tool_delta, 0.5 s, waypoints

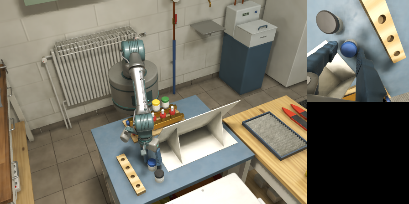R -81 1058 872, -1 100 1, -92 -1 40, 53. Base. Camera 1973, -3 63 78, 100 5 0

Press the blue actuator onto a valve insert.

R500497521500500500500 B500500500
